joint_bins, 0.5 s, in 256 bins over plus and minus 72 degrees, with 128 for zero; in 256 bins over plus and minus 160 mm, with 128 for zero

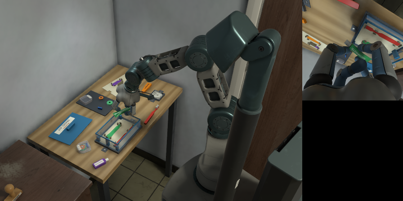R joints 59 -84 18 111 11 29 -65, 580 -4 885, 39 0 -92, 11 99 4, 25, tips 0 -22 158, 33 0 158, 0 22 158, 24 0 99. Torso joints 529. Base. Camera -260 649 1827, 54 -54 -65, -70 -71 0

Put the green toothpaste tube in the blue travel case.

105 151 146 99 114 167 106 44 128 128 128 128 128 128 128 128 128 128 128 128 128 128 128 128
